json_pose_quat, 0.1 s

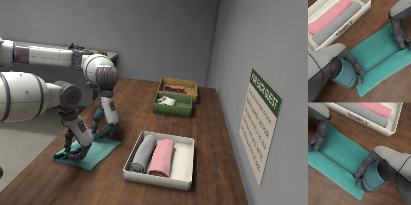R 699 -147 838, -48 17 -86, 87 -5 -50, 2, tips 21 45 153, 30 68 155, 5 68 154. L 735 30 839, -51 2 -86, -82 29 50, 0, tips 20 -49 153, 30 -66 155, 6 -68 154. Base. Camera 1093 -1069 1402, -10 94 -33, 99 14 9
{"right": {"position": [0.699, -0.147, 0.838], "rotation": [0.235, -0.713, -0.649, 0.124], "gripper": 0.002, "thumb": [0.021, 0.045, 0.153], "index": [0.030, 0.068, 0.155], "middle": [0.005, 0.068, 0.154]}, "left": {"position": [0.735, 0.030, 0.839], "rotation": [0.208, 0.572, -0.775, -0.167], "gripper": 0.000, "thumb": [0.020, -0.049, 0.153], "index": [0.030, -0.066, 0.155], "middle": [0.006, -0.068, 0.154]}, "base": [0.000, 0.000, 0.000]}

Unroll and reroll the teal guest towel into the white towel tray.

{"right": {"position": [0.701, -0.147, 0.838], "rotation": [0.198, -0.723, -0.654, 0.101], "gripper": 0.031, "thumb": [0.021, 0.030, 0.153], "index": [0.030, 0.085, 0.154], "middle": [0.005, 0.083, 0.154]}, "left": {"position": [0.738, 0.030, 0.839], "rotation": [0.176, 0.582, -0.783, -0.134], "gripper": 0.030, "thumb": [0.021, -0.032, 0.153], "index": [0.030, -0.083, 0.156], "middle": [0.006, -0.083, 0.155]}}
